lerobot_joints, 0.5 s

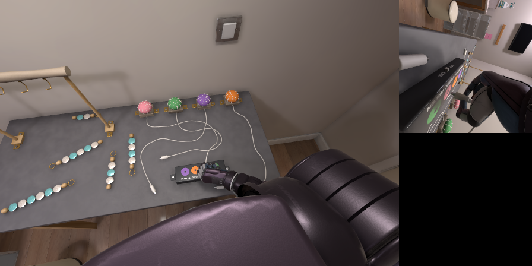R joints -27 41 -32 105 -142 -12 90, 305 -135 869, 89 -6 -45, 9 99 5, 3, tips 15 26 90, 15 47 92, 5 37 56, -8 35 50, -18 34 45. Torso joints 830. Base. Head -24 62. Camera 108 -29 1532, 44 -19 -88, -40 -91 0
{"j1.pos": -27.2, "j2.pos": 40.9, "j3.pos": -32.5, "j4.pos": 104.8, "j5.pos": -141.8, "j6.pos": -11.6, "j7.pos": 89.6, "grip.pos": 4, "thumb_x.pos": 15.0, "thumb_y.pos": 26.3, "thumb_z.pos": 90.3, "index_x.pos": 15.3, "index_y.pos": 47.3, "index_z.pos": 92.0, "middle_x.pos": 5.4, "middle_y.pos": 37.4, "middle_z.pos": 55.6, "ring_x.pos": -8.5, "ring_y.pos": 35.3, "ring_z.pos": 49.8, "little_x.pos": -17.8, "little_y.pos": 34.0, "little_z.pos": 45.2, "t1.pos": 829.5, "forward.pos": 0.0, "left.pos": 0.0, "turn_left.pos": 0.0, "pan.pos": -23.9, "tilt.pos": 61.6}

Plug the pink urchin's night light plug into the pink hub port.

{"j1.pos": -24.5, "j2.pos": 41.0, "j3.pos": -36.4, "j4.pos": 100.5, "j5.pos": -140.6, "j6.pos": -16.0, "j7.pos": 88.7, "grip.pos": 1, "thumb_x.pos": 15.6, "thumb_y.pos": 28.6, "thumb_z.pos": 89.9, "index_x.pos": 15.4, "index_y.pos": 44.3, "index_z.pos": 90.6, "middle_x.pos": 5.4, "middle_y.pos": 37.4, "middle_z.pos": 55.7, "ring_x.pos": -8.7, "ring_y.pos": 35.1, "ring_z.pos": 48.9, "little_x.pos": -18.1, "little_y.pos": 33.9, "little_z.pos": 44.5, "t1.pos": 829.1, "forward.pos": 0.0, "left.pos": 0.2, "turn_left.pos": 0.0, "pan.pos": -23.9, "tilt.pos": 61.6}
